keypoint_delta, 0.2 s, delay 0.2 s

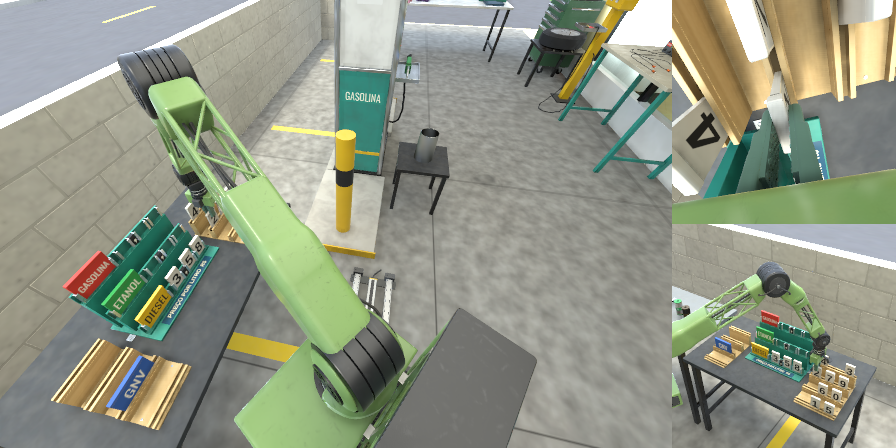R -546 859 804, -1 100 0, 98 1 -22, 12. Base. Camera 966, 0 75 66, 100 0 0

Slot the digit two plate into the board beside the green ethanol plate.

R489452477504500498495500500 B500500500
